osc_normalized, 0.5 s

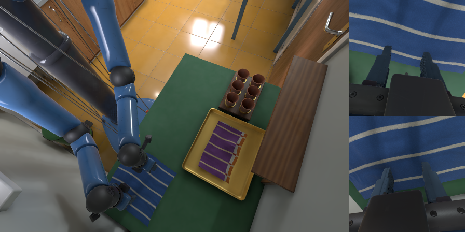R 454 -365 41, 4 2 -100, 100 -9 4, 49. L 468 -215 43, 7 0 -100, -100 3 -7, 50. Base. Camera 656 -197 796, -25 30 -92, 87 48 -8

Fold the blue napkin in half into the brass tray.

[0.007, -0.020, -0.108, -0.017, 0.064, 0.081, -0.04, -0.048, -0.089, -0.118, 0.006, 0.104, 0.000, -0.06, 0.000, 0.000, 0.000]
